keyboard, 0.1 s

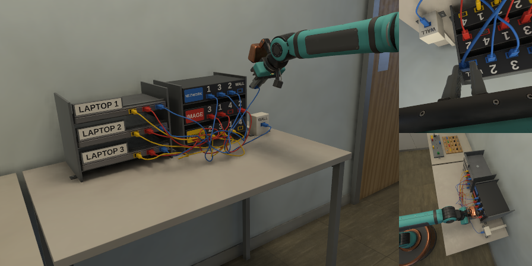R 206 219 1299, -34 64 69, -89 1 -45, 16. Camera 471, -1 30 96, 100 5 0

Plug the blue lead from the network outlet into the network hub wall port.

> a4 f4 w6 x16
